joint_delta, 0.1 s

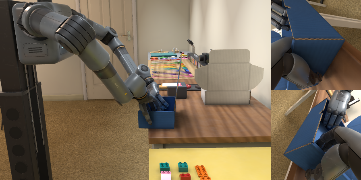R joints 64 60 -109 107 4 -8 43, 492 -74 822, 29 1 -96, 18 98 6, 43, tips 17 20 124, 26 79 125, 6 79 125, -16 85 121. L joints 45 62 -89 93 -26 1 35, 549 141 803, 63 2 -77, 5 100 7, 4, tips 14 -35 124, 24 -55 124, 6 -56 124, -13 -57 120. Torso joints 707. Base. Camera 511 -1220 1247, -7 97 -25, 100 6 -4

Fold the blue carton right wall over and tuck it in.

R447497551484431478461493t500503499i500496499m500496499r500500500 L494486498477503511496496t505480493i499509497m500504498r500500500 T499 B500500500
